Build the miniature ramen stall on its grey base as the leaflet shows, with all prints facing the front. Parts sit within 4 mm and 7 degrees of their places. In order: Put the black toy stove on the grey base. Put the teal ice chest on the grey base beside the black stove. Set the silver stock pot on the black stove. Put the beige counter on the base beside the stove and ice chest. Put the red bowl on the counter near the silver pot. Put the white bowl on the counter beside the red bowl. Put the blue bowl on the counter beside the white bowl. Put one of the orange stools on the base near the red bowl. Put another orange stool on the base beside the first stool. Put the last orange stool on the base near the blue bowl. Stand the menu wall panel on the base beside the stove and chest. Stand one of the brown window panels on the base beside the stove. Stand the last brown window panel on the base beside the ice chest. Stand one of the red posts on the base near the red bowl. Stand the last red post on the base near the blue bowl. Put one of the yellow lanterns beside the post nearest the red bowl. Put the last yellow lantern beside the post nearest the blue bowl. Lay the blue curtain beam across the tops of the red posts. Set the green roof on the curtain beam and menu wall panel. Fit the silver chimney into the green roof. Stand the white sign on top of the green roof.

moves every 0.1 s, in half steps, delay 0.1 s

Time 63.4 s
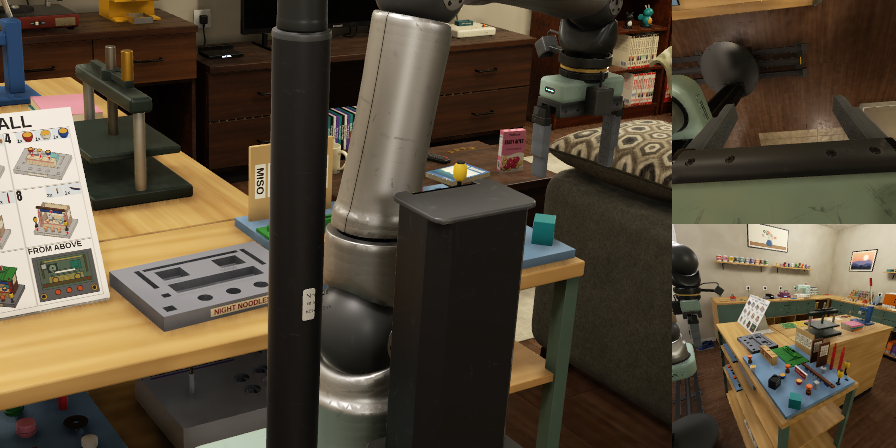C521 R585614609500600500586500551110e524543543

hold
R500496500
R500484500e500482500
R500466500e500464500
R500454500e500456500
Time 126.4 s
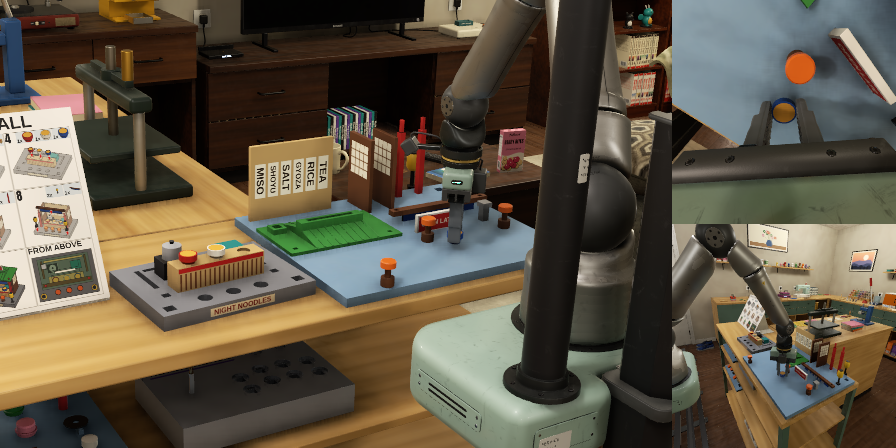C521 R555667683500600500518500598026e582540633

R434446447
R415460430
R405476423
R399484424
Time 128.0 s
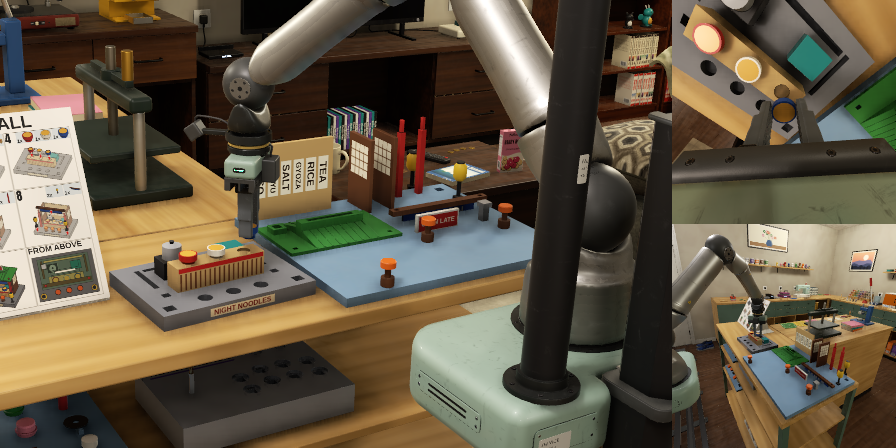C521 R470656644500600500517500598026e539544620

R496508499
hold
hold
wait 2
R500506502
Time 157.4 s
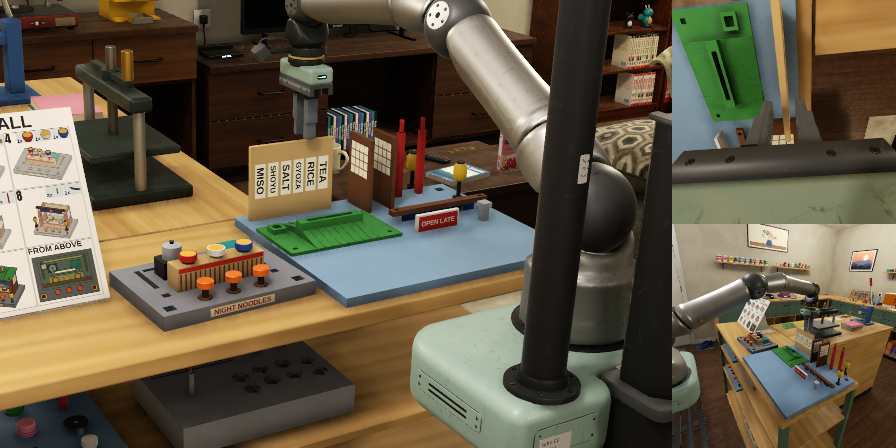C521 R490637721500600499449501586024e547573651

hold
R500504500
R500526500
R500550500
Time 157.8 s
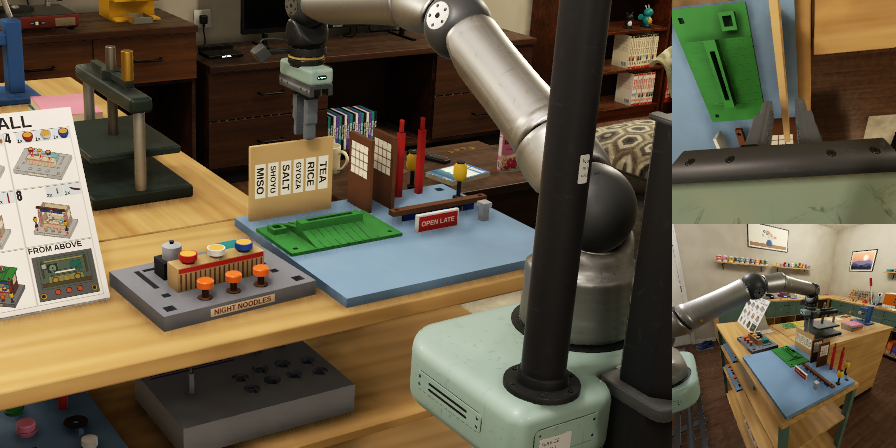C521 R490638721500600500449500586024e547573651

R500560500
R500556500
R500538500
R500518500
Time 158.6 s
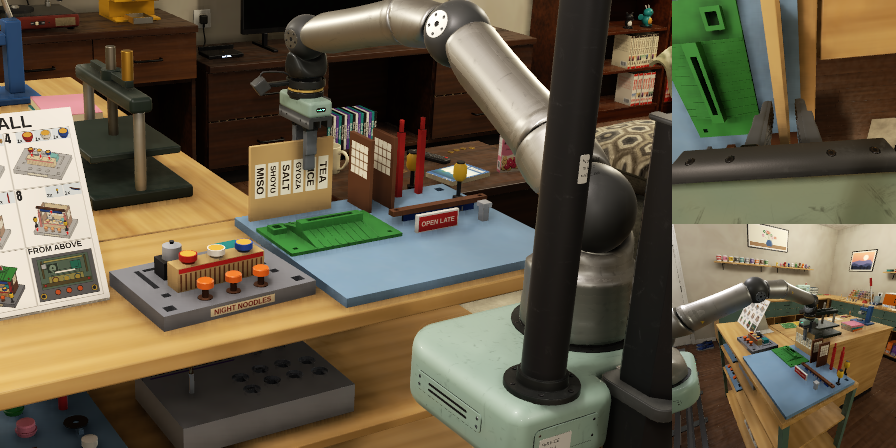C521 R490651721500600500449500586024e547576653

hold
hold
hold
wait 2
R500480500
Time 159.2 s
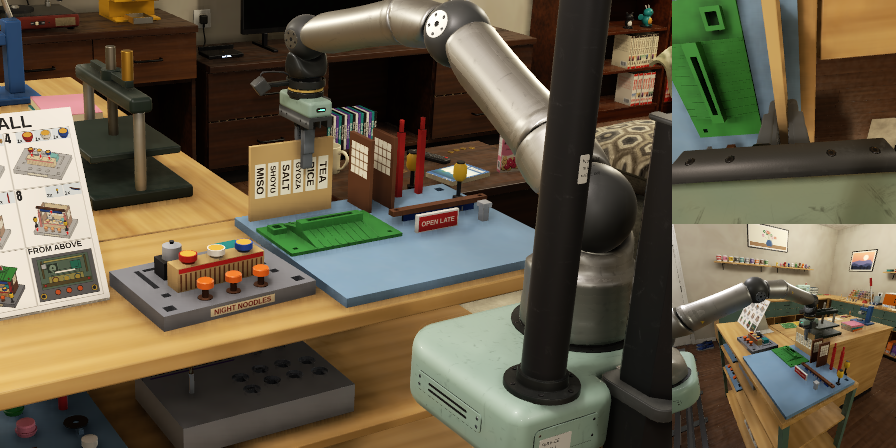C521 R490651721500600500449500586008e547576653

R497458496
R484440476
R468438455
R451446429500498502500e499450470
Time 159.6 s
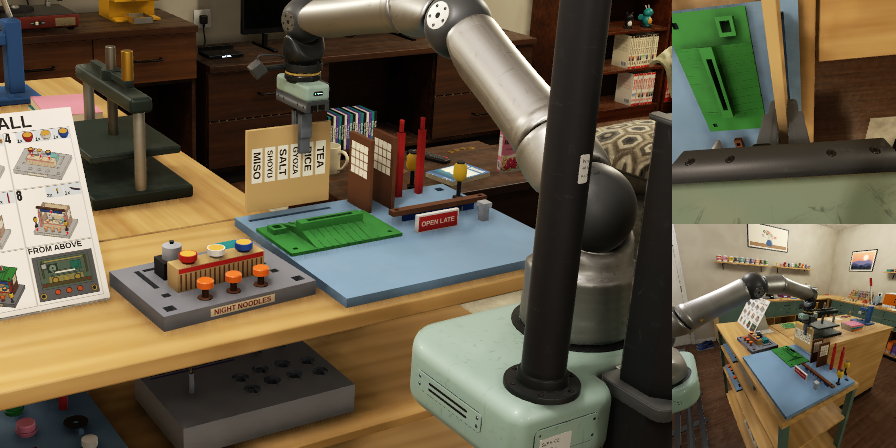C521 R488642718500600500449500586008e547573651

R439460409498496502500
R436474400498496502500
R431482398498496502500
R433488398498496502500
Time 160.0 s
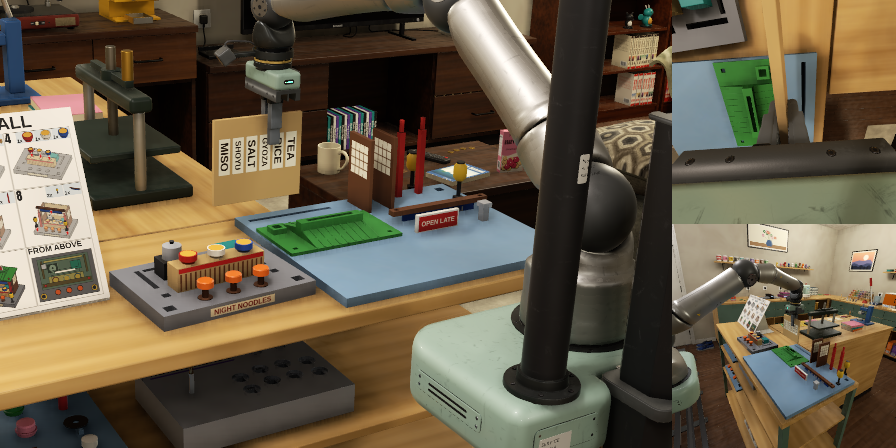C521 R472634695499600500446500584008e544560641

R431494396498496502500
R435500394498496502500
R439508397498496502500
R451522403
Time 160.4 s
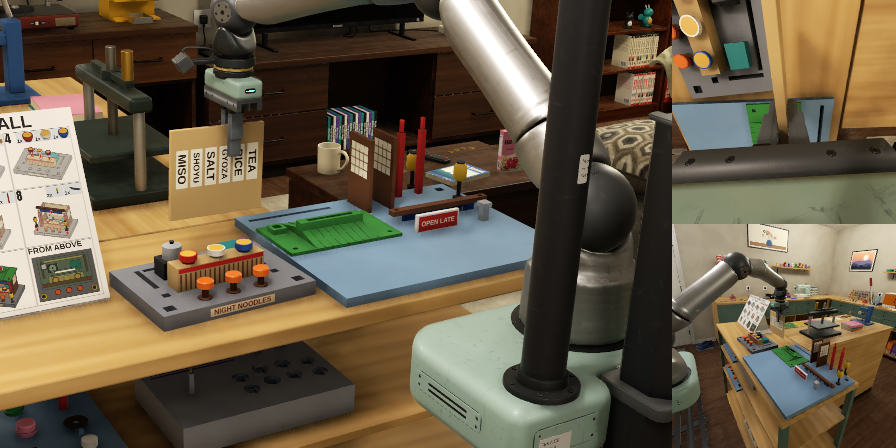C521 R458634672497600499444499583008e538555632

R461534414500498500500
R479540441
R496536468
R504522487
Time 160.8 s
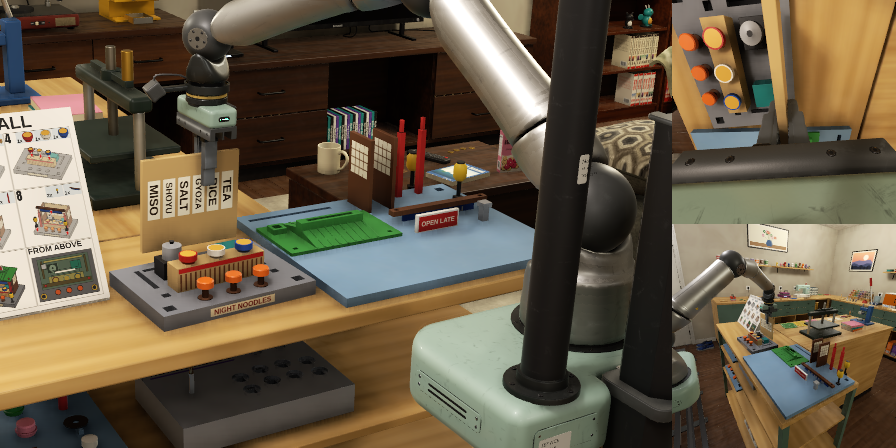C521 R453642658497600499443499582008e535554628

hold
hold
hold
R498506502
R498514500
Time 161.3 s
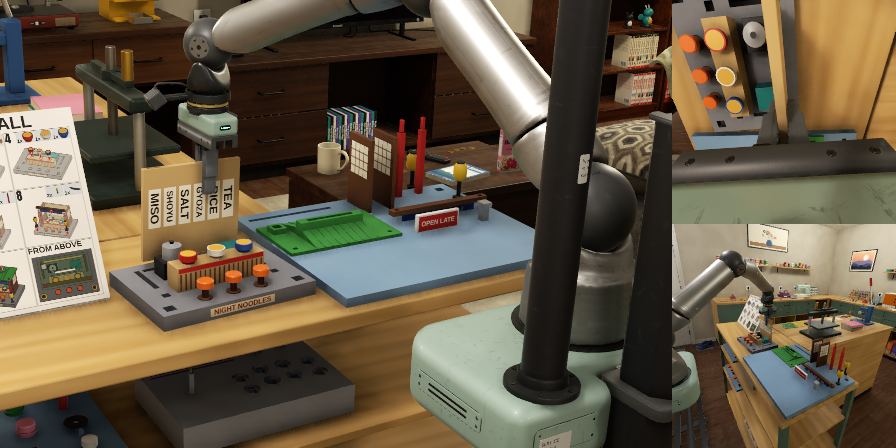C521 R453643658497600499443499582008e535554628

R500516500
R502512500
R505506503
R505504505
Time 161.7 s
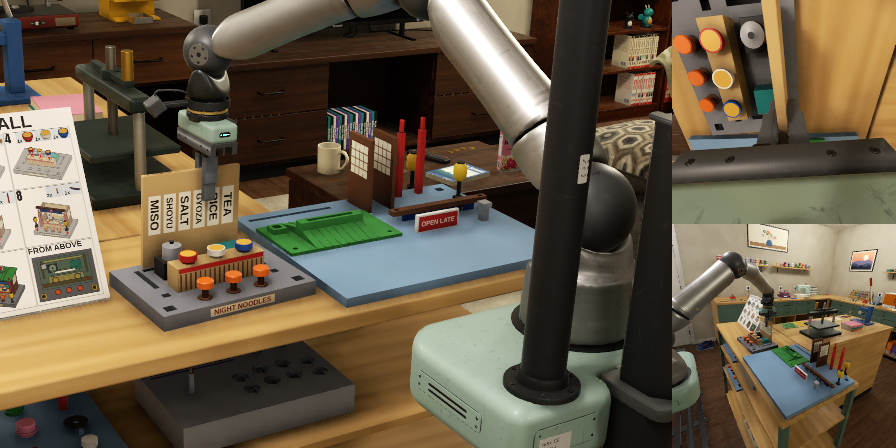C521 R453646658497600499443499582008e534555629

hold
R500504500502500498500
R498508498503500495500
R496512499
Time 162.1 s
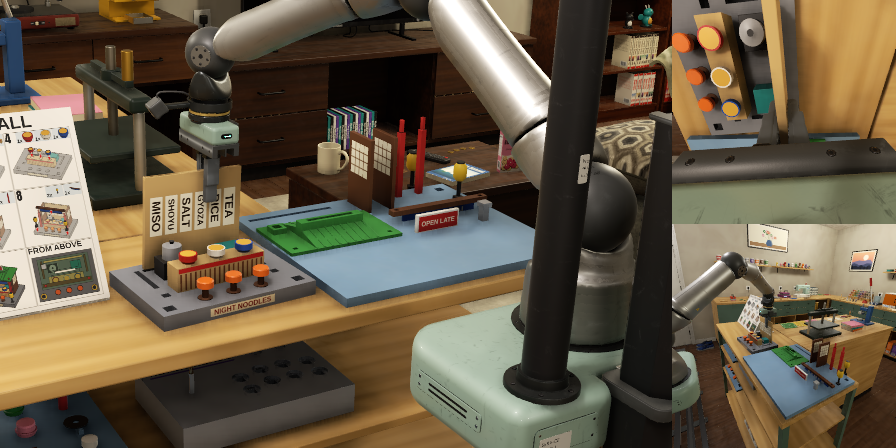C521 R453647658498600499443500582008e533556629

R498514500502500498500
R498514500
R498510500
hold
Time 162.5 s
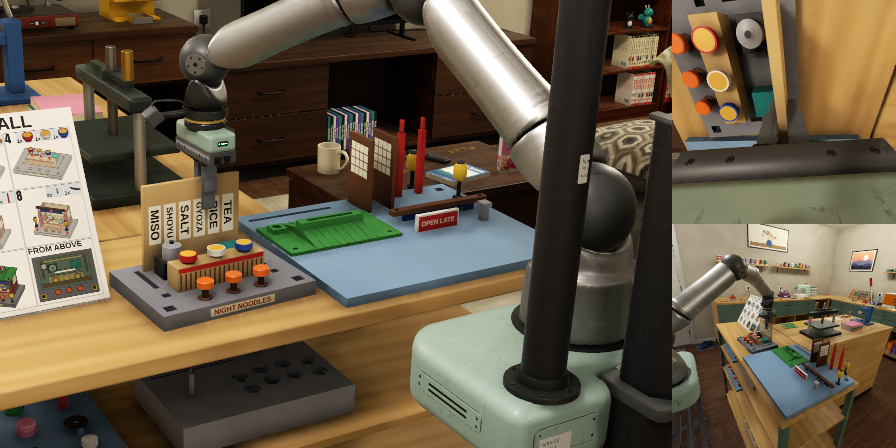C521 R453650658500600500443500582008e532557629

R500502500
hold
R500504500500500502512
hold
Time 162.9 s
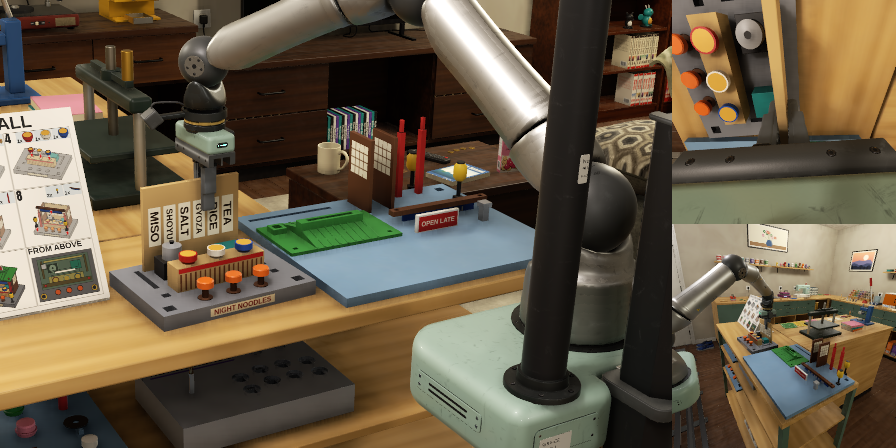C521 R453650658500600500443500582010e532557629

hold
hold
hold
hold
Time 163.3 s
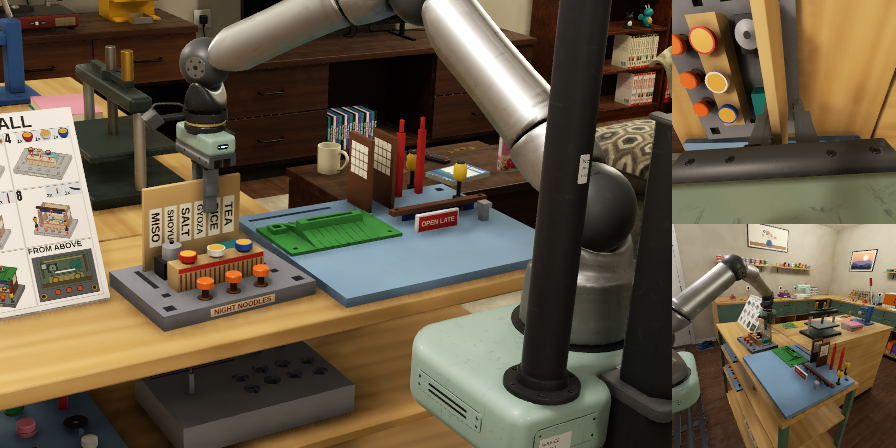C521 R453650658499600500443499582020e532557629

R500480500
R500460500
R500450500
R500450500
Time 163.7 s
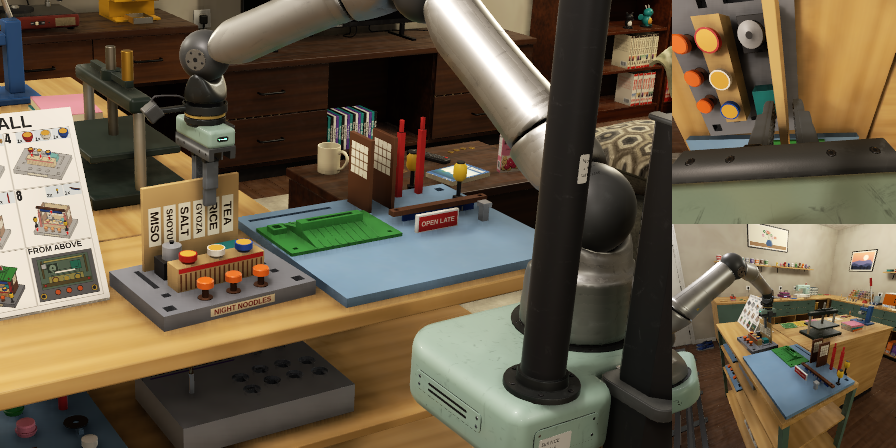C521 R453645658499600500443499582020e533554628

R503450504
R508450511500502500500
R528460532500512500500
R548472555500524498500
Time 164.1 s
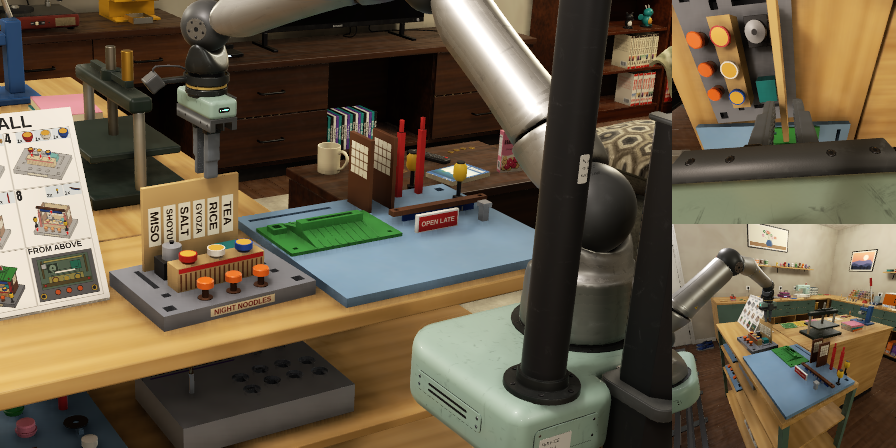C521 R454634660499600500444499583020e537551627

R564482576500540498500
R572490585500552500500
R576494586500558500500
R574496585500560500505e532500523
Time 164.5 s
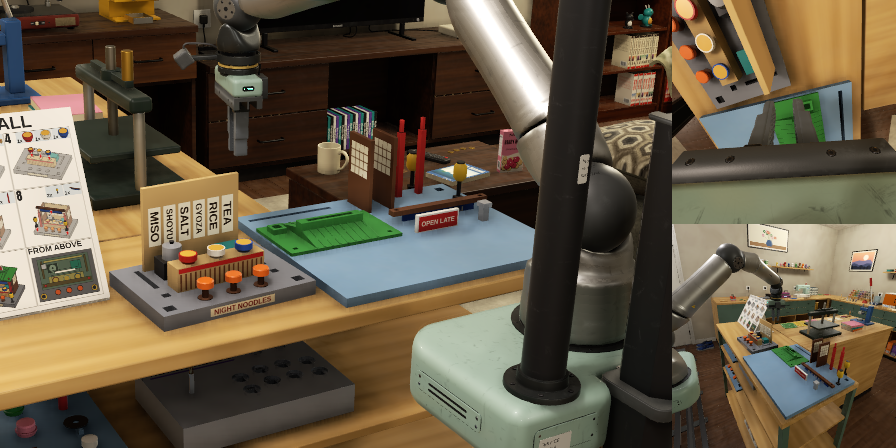C521 R469630677500600501474499597020e544549630

R569500581500562500500
R568502577500562500500
R566502576500560500500
R566502576500560500500
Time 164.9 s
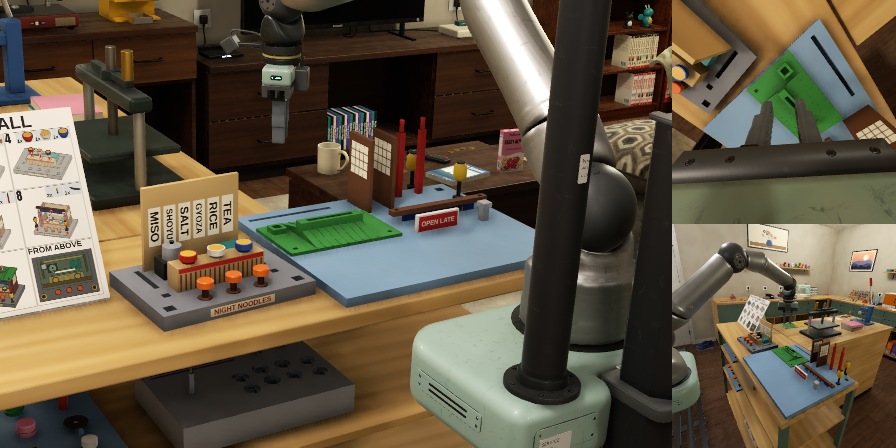C521 R482630692500600500515500599025e548549634

R566504578500562498500
R567504580500562500500
R572506585500560500500
R576508586500556500500
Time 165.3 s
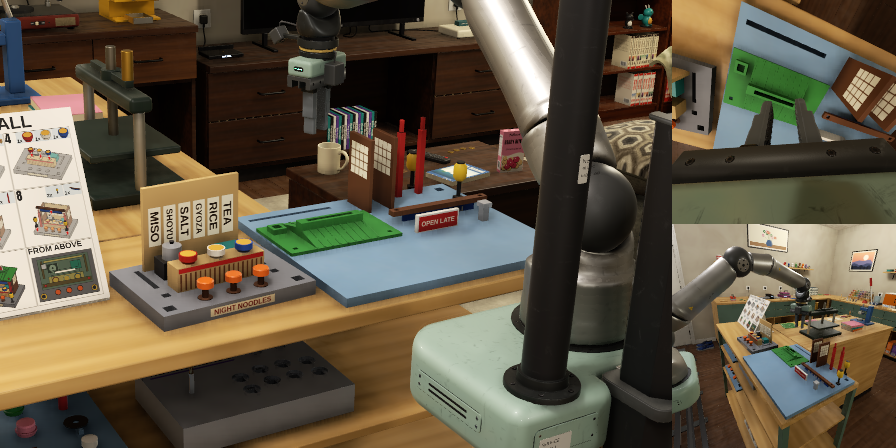C521 R499631712500600500564500577025e552555641

R569514581500548500500
R561520571500536500500
R545524551500520500500
R528524532502508500500
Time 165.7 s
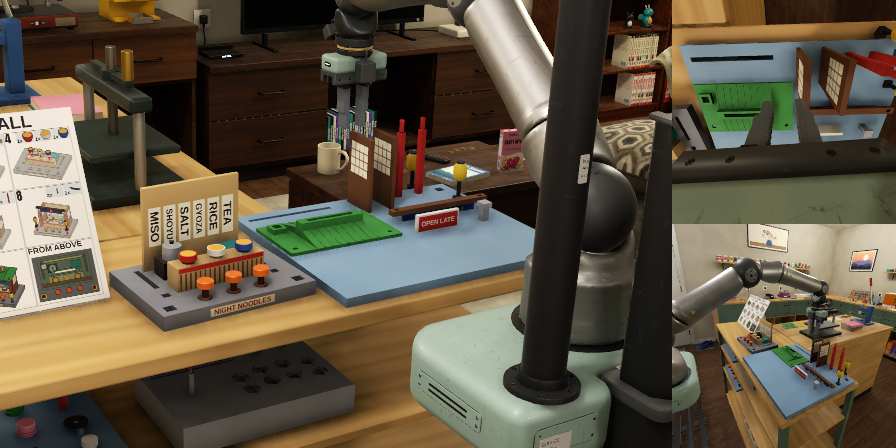C521 R514634728500600499585500553025e555564649

R511516514
R503506504
hold
hold
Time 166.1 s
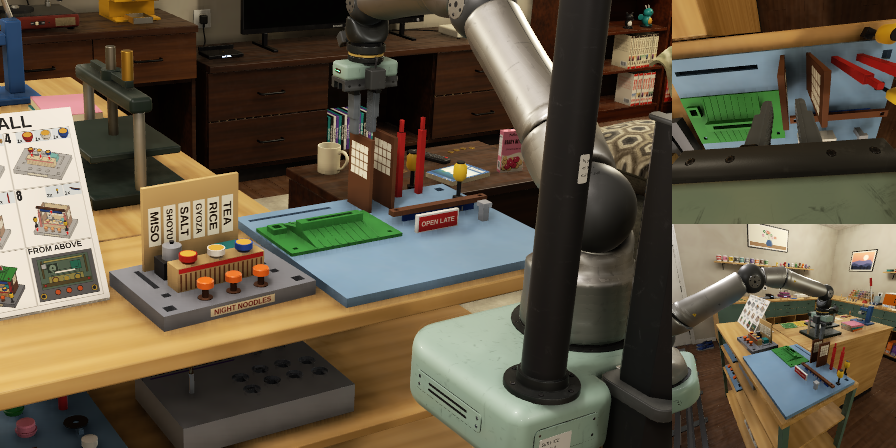C521 R516637731500600500586500551025e555566650

R500526500
R500552500
R500562500
R500554500
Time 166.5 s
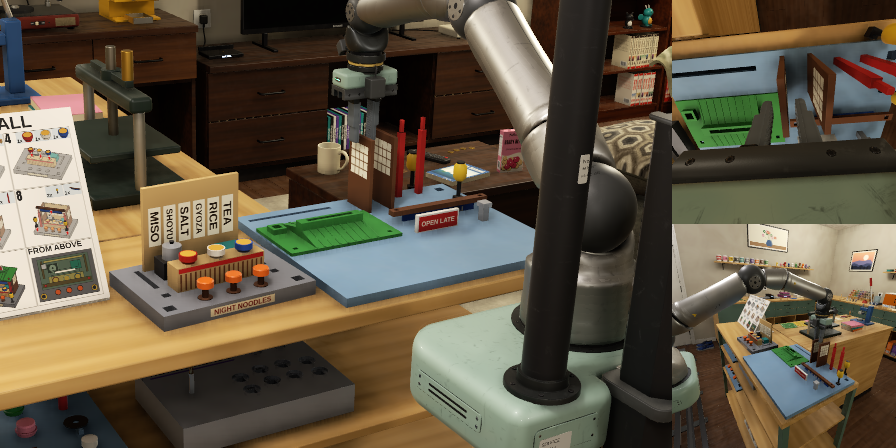C521 R516644731500600500586500551025e555568652

R500536498
R500518500
R500504500
hold
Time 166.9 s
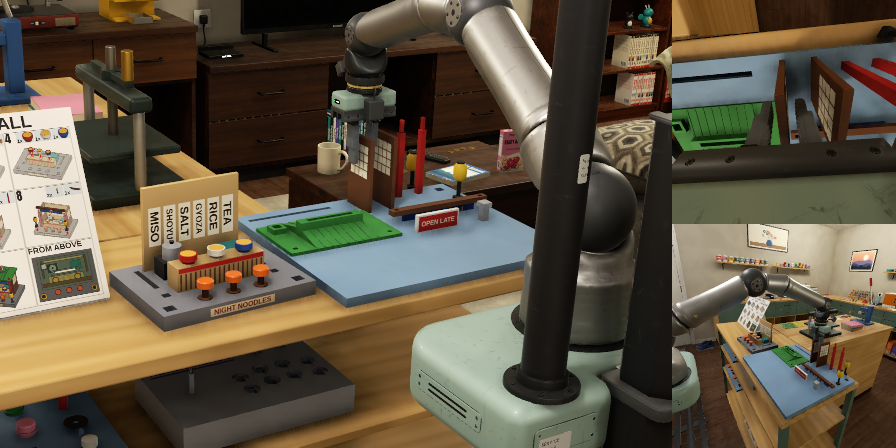C521 R516651731500600500586500551025e555569652

R500500500500500500475
hold
hold
hold
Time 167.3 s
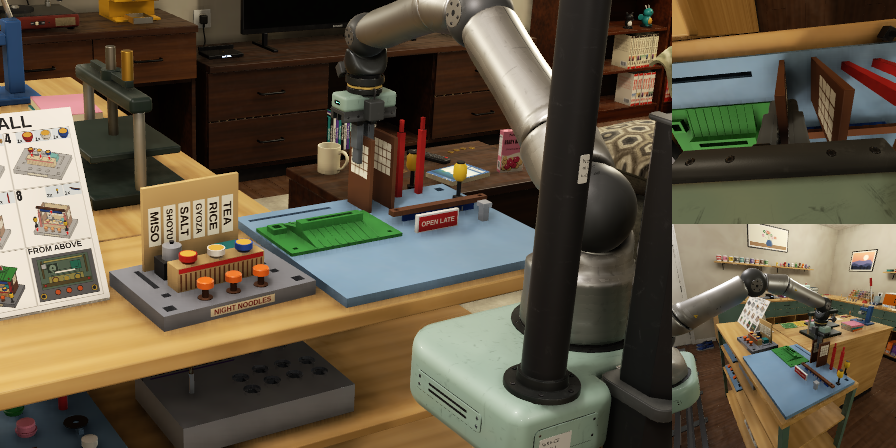C521 R516651731500600500586500551008e555569652

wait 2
R500478500
R497456496
R482434481
R465426461
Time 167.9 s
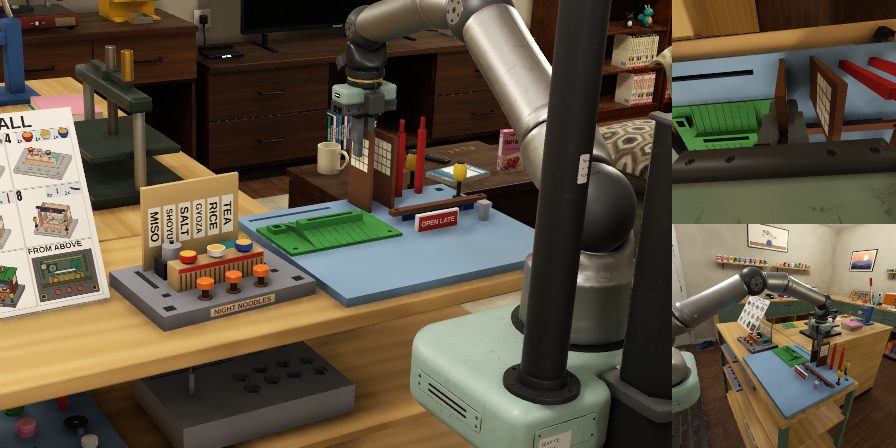C521 R516645730500600500586500551007e555565650

R449424440
R436430426500498500500
R431440419500498502500
R428448415500498502500
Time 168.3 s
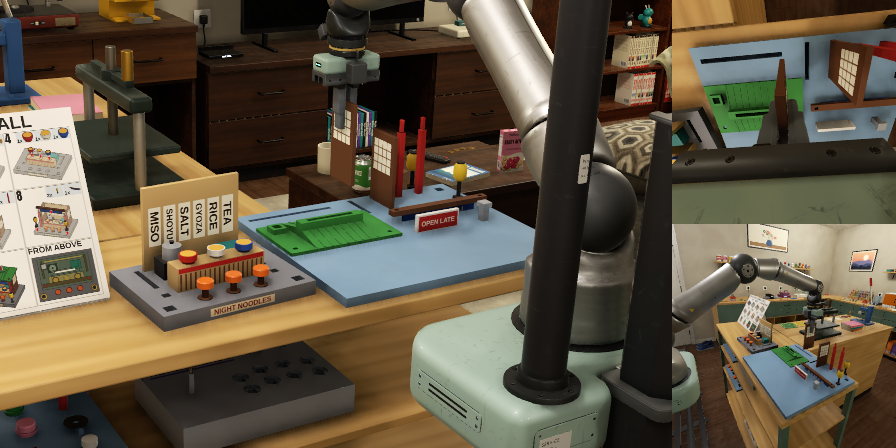C521 R505631719500600501586500552007e552556642

R426452413e485462452
R424454412500498500500
R426454413502498502500
R426454411502498502500
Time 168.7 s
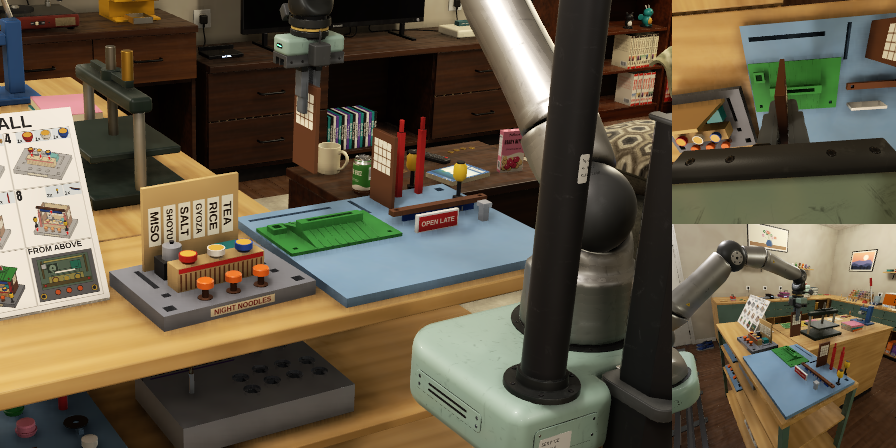C521 R487618697499600502585500553007e547545628

R424456412502498502500
R424456414
R426456413500498502500
R426456413500496502500
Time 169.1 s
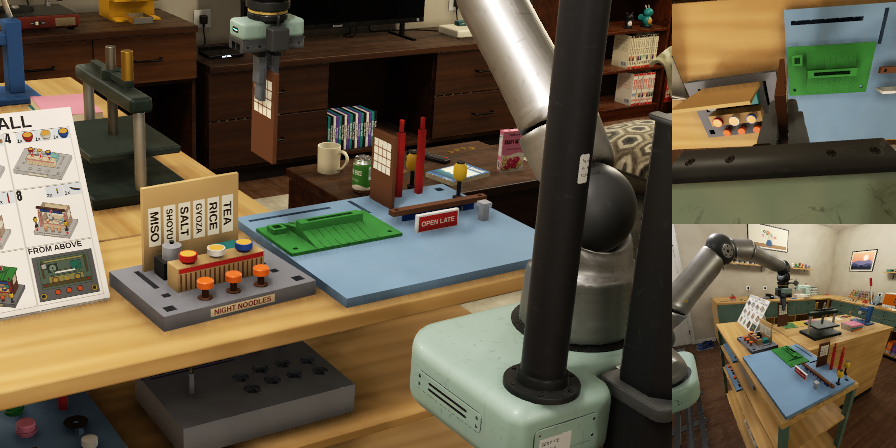C521 R470608678498600504584500554007e542542619

R426456413502496502500
R424456412
R424460412502498502500
R424468412
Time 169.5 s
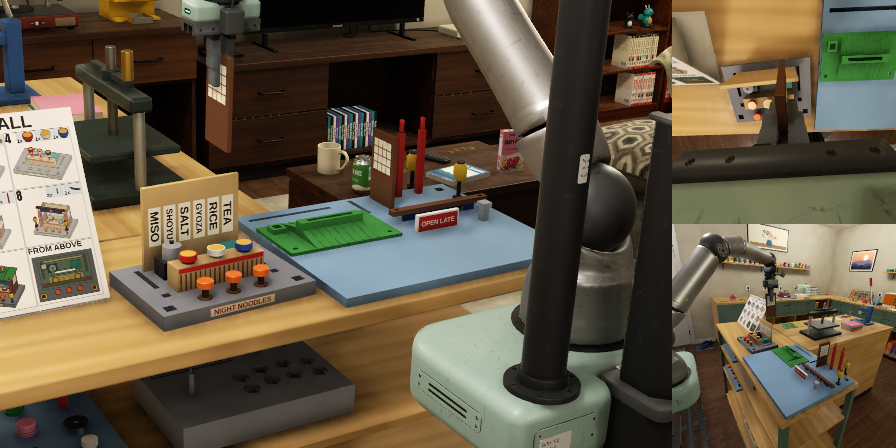C521 R456600661497600505583500556007e536542613

R423486410500498502500
R426510411500498502500
R439542427
R454570445
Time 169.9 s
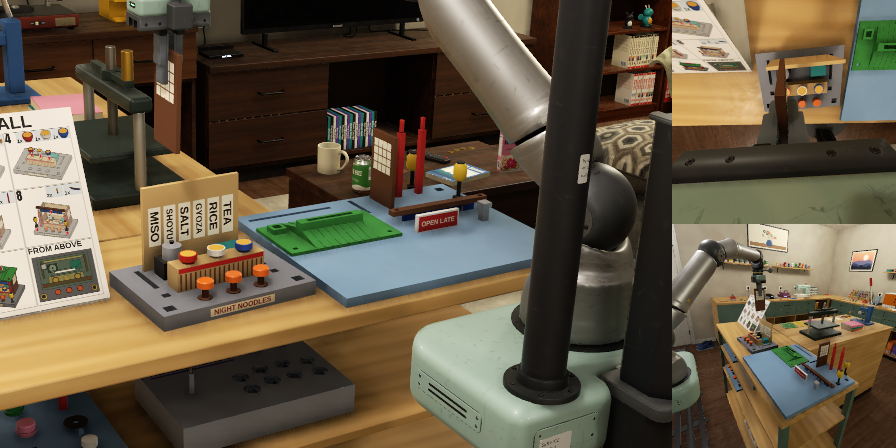C521 R439597641496600506582500557007e526546606

R473592464
R488602480
R499604492
R502600502
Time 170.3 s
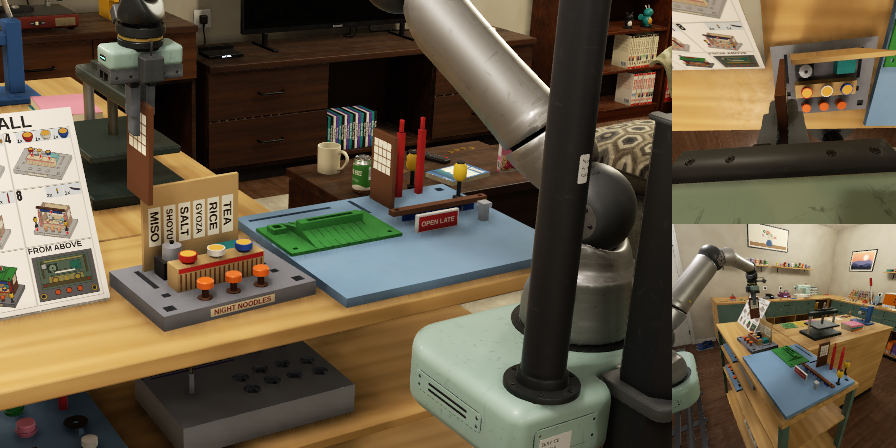C521 R432616632496600506582500557007e521549604

R505590505e495514515
R507580505e495514515
R505564503e494512511
R502546502
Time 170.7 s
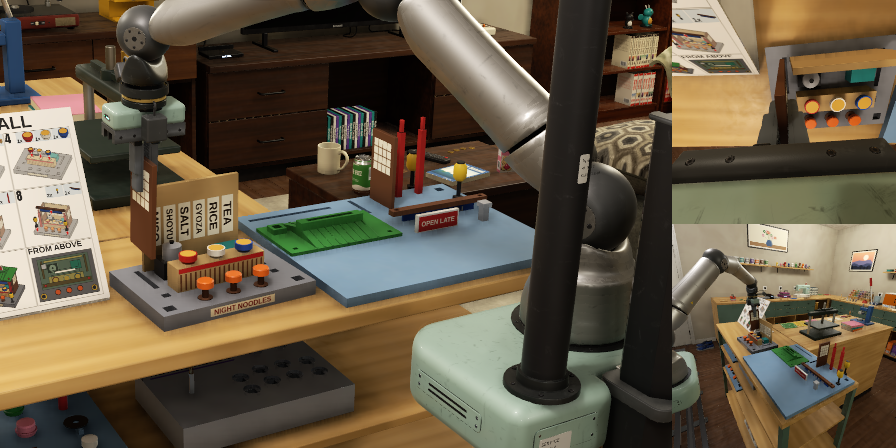C521 R433638633496600506582500557007e519553607

R502526502
hold
hold
hold
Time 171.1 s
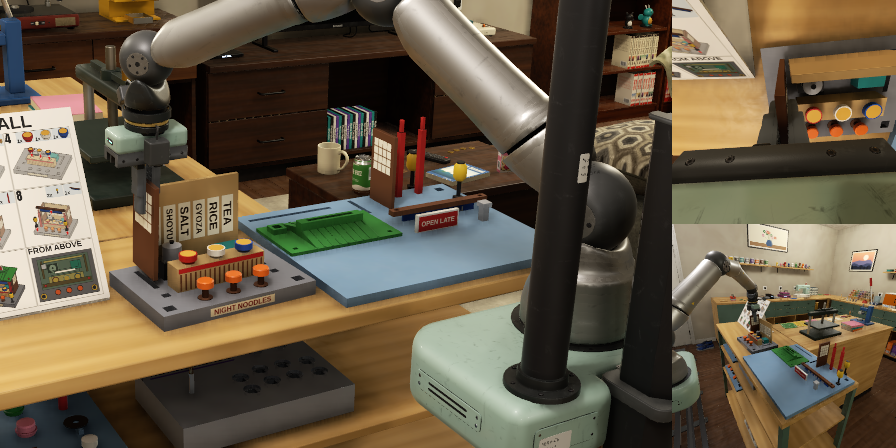C521 R434643633495600506582500557007e518554608

R500506500
R500514500
R502516500
R502512500
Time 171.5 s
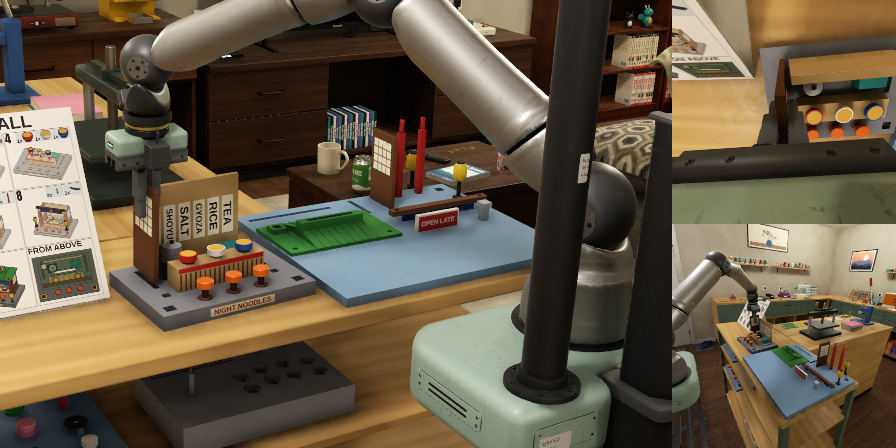C521 R434645633496600506582500557007e518554608

R502506498
R501502496
R500502498498500498500
R498504502495500495500
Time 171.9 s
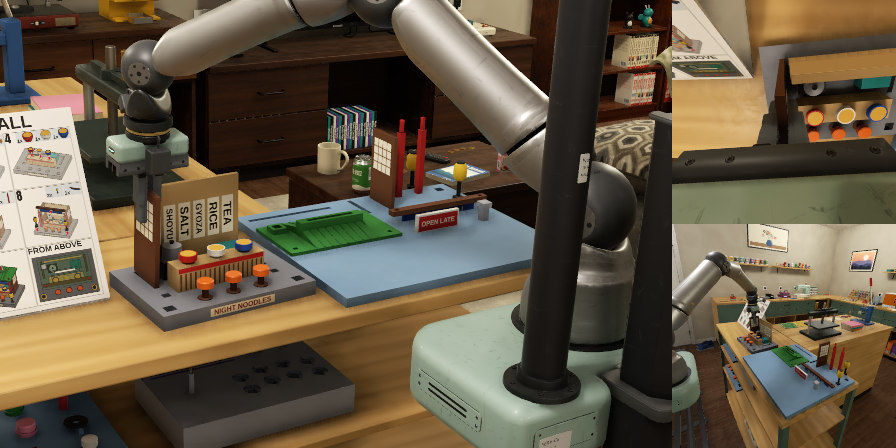C521 R434646633496600505582500557007e518555608

R495508507493500493500
R495512507493500495500
R497516505
R498516502
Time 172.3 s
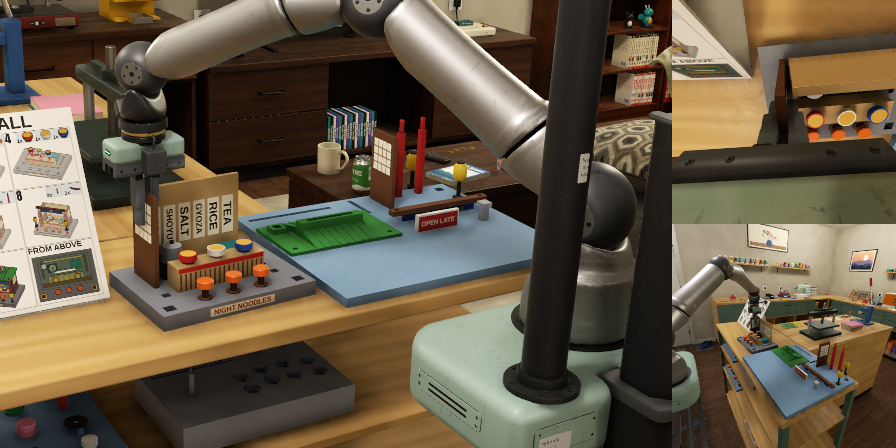C521 R433649634499600501582500557007e515559610

hold
R500504502
hold
hold
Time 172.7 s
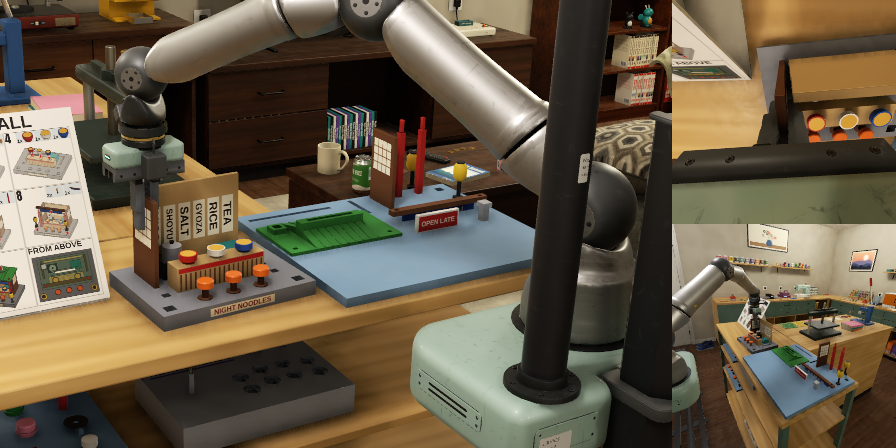C521 R433650634499600500582500557007e515559611

R500502500502500500512
hold
hold
R500500500500500500500
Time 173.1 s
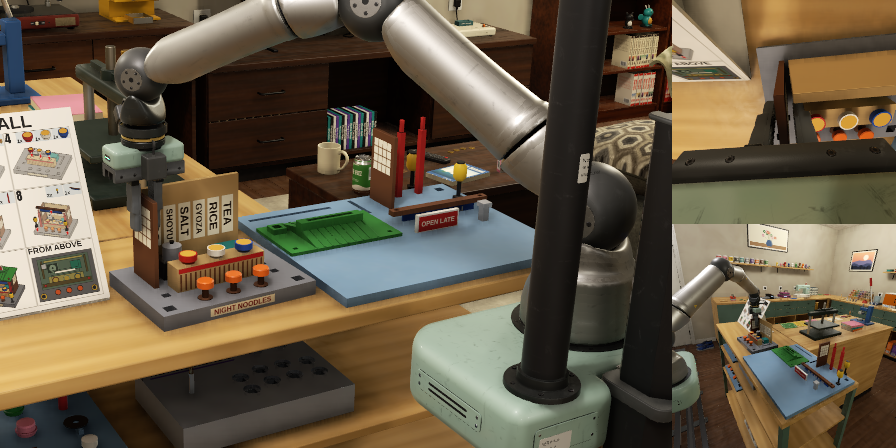C521 R433650634500600501582500557019e515559611

hold
hold
hold
hold
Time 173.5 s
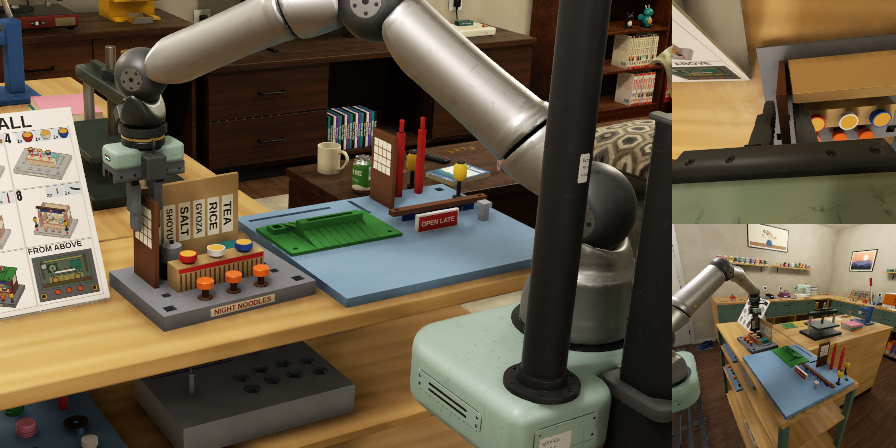C521 R433650634500600501582500557019e515559611

R500480500
R500460500
R500448500
R500448502
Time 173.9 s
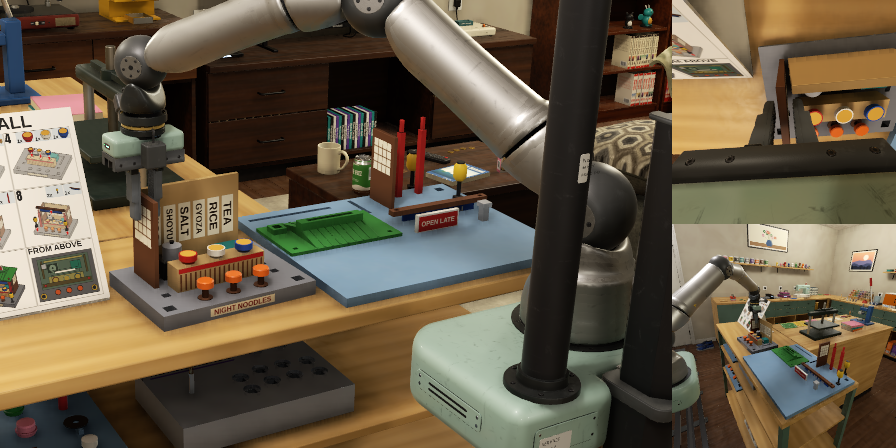C521 R433644634499600501582500557019e516558610

R503448506
R513450516
R537462540
R560474567
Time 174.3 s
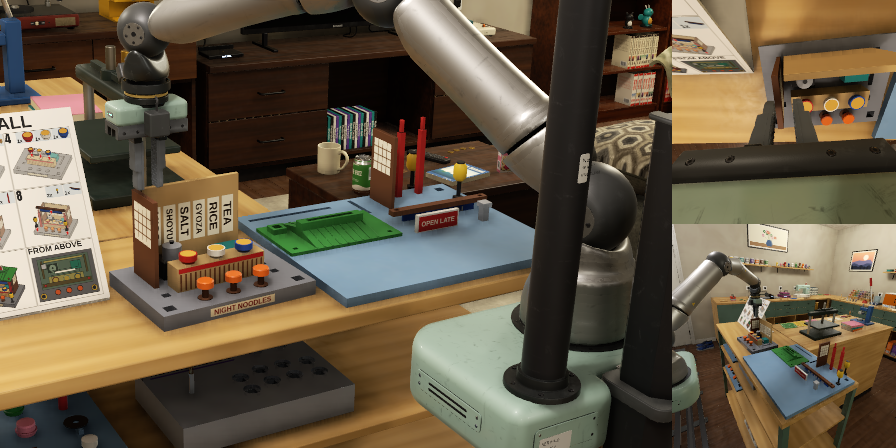C521 R435633637499600501582500557019e519554609

R576484584
R581490591500502500500
R583496593
R585498593500502498505
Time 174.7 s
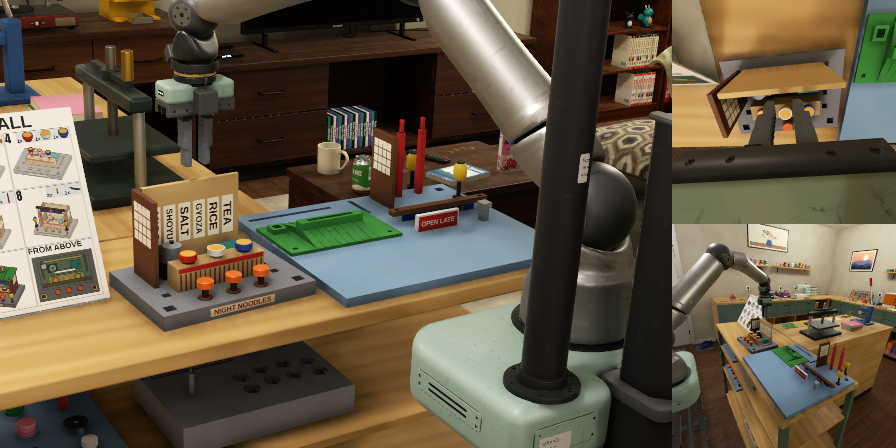C521 R452630655499600501583500556019e529548615

R583500591500502498500
R583502591500502500500
R585500593500502500500
R586500595500502500500
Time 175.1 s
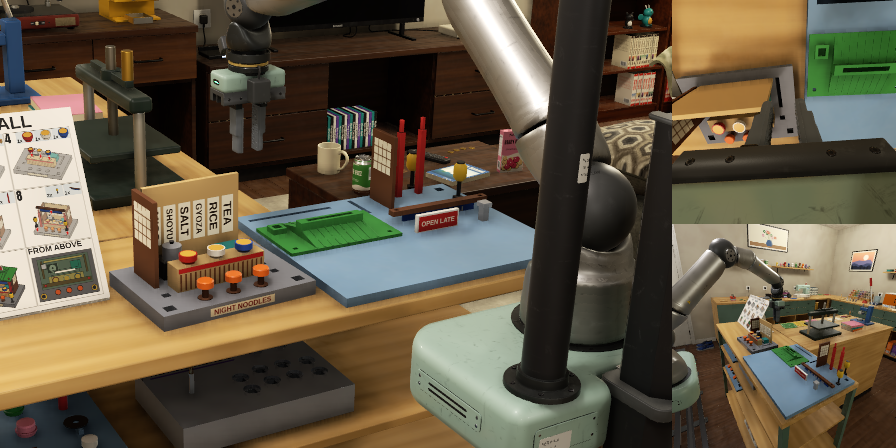C521 R473630678500600501584500555024e541545624

R583502593500504500500e540510542
R583502591
R585500593
R583502593500502498500
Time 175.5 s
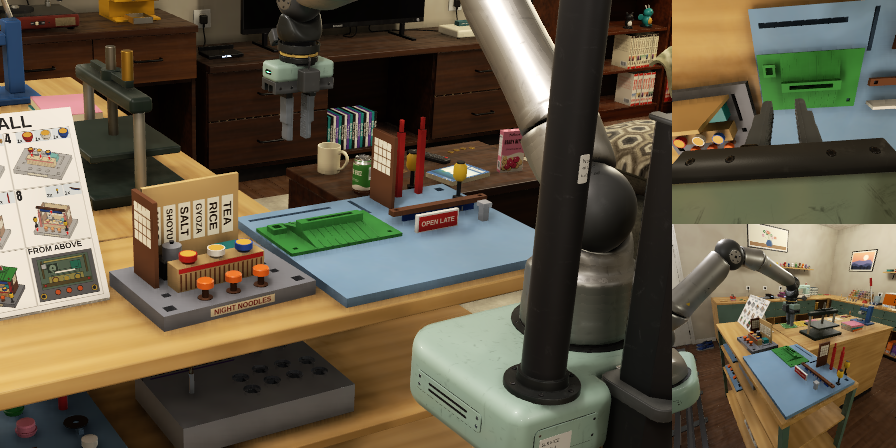C521 R492630699499600500584500554024e550548633

R583502593
R583504593500502500500
R583504593
R583508591500502500500
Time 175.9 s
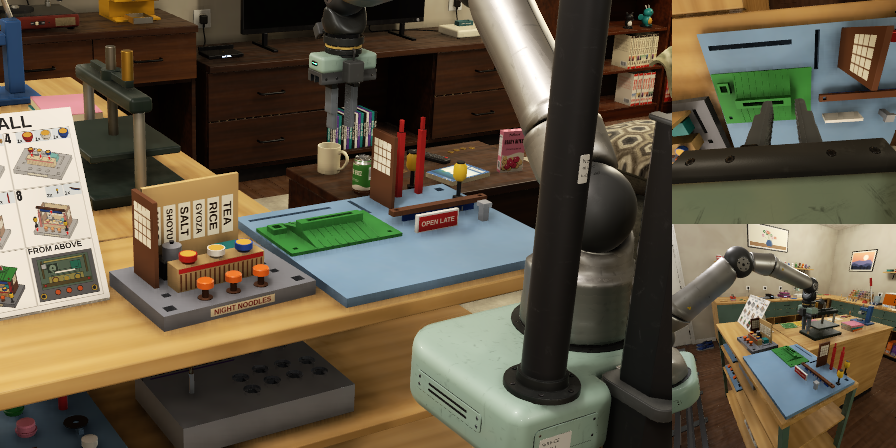C521 R510631719500600500585500552024e556555643

R578514586
R570520575
R550524554
R528526534
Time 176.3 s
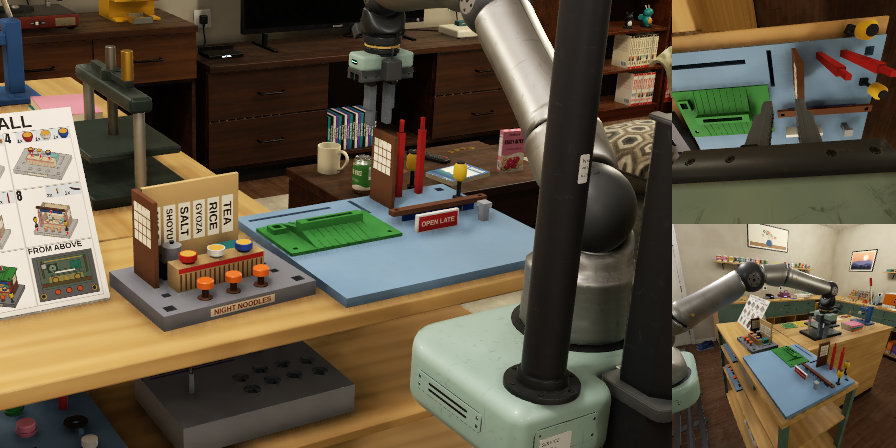C521 R525635735500600499586500552024e560567652

R513516516
hold
hold
hold
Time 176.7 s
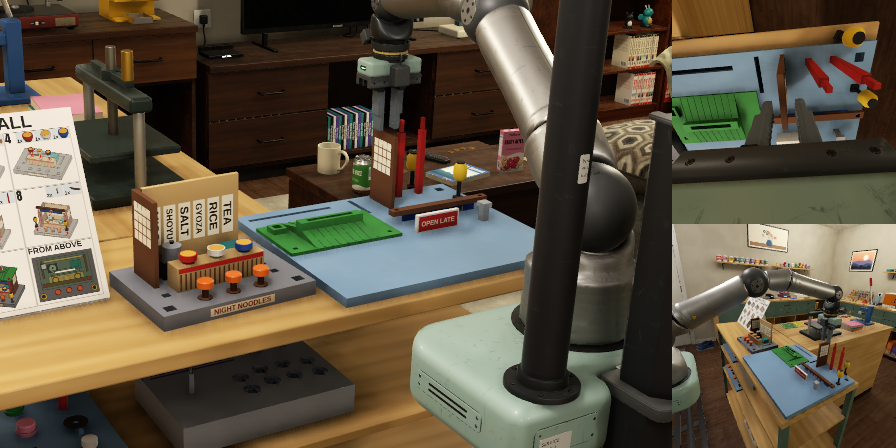C521 R527637737500600500586500552024e561569654

R498528500
R498552498
R498562498
R500556500
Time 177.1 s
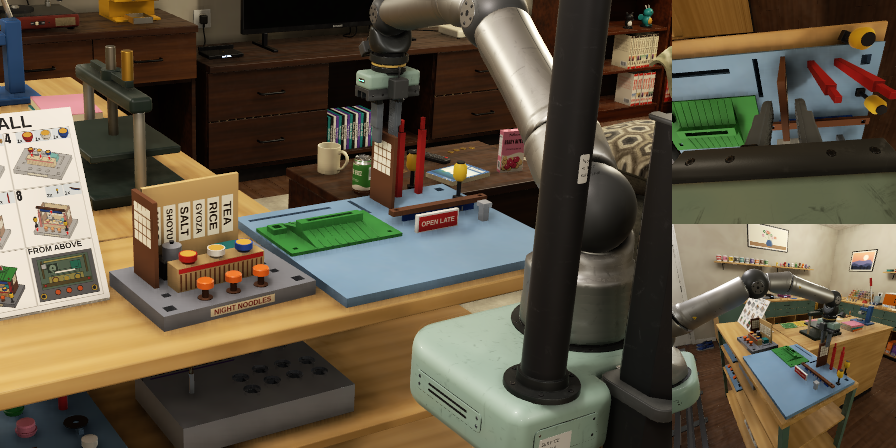C521 R527646737500600500586500552024e560571655

R500540500
R500518500
R500504500
hold
